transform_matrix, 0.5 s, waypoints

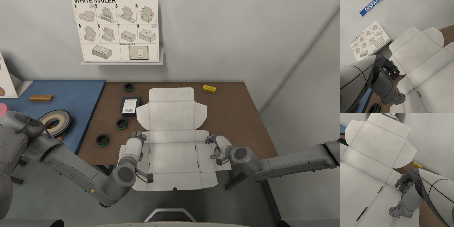R 466 -205 56, 10 25 -96, 99 8 13, 60, tips 12 13 134, 25 89 135, 6 89 135, -11 89 132. L 431 128 149, 41 -2 -91, -91 4 -41, 59, tips 12 -13 134, 25 -88 136, 7 -89 135, -11 -89 131. Base. Head 0 52. Camera 131 0 779, 62 0 -78, 0 -100 0
right matrix: -0.112 0.988 0.103 0.466 0.965 0.083 0.251 -0.205 0.239 0.128 -0.963 0.056; gripper: 0.060; thumb: 0.012 0.013 0.134; index: 0.025 0.089 0.135; middle: 0.006 0.089 0.135; ring: -0.011 0.089 0.132
left matrix: -0.046 -0.913 0.406 0.431 -0.999 0.041 -0.020 0.128 0.002 -0.407 -0.914 0.149; gripper: 0.059; thumb: 0.012 -0.013 0.134; index: 0.025 -0.088 0.136; middle: 0.007 -0.089 0.135; ring: -0.011 -0.089 0.131
base: 0.000 0.000 0.000
head: 0.000 0.899

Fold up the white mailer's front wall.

right matrix: -0.672 0.740 0.019 0.463 0.733 0.663 0.152 -0.143 0.100 0.116 -0.988 0.055; gripper: 0.059; middle: 0.006 0.088 0.135
left matrix: -0.197 -0.827 0.527 0.338 -0.980 0.163 -0.111 0.052 0.006 -0.539 -0.843 0.086; middle: 0.007 -0.089 0.136
head: -0.001 0.899
